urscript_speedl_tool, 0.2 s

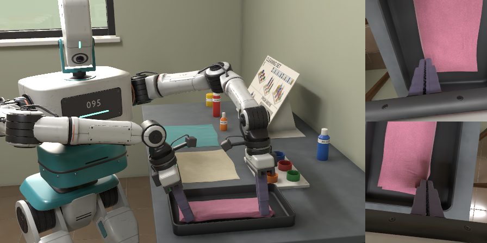R 3 628 1073, 34 94 4, 11 0 -99, 3. L 210 628 1096, 10 99 -14, -10 15 98, 2. Base. Camera 654, -1 32 95, 100 2 0

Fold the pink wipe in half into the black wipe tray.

speedl(in_tool([0.001, 0.007, 0.007, 0.00, 0.00, 0.00]), a=5) # right
rq_move(247) # right
speedl(in_tool([-0.002, -0.004, 0.011, 0.00, 0.00, 0.00]), a=5) # left
rq_move(255) # left
set_base([0.000, 0.000, 0.00])
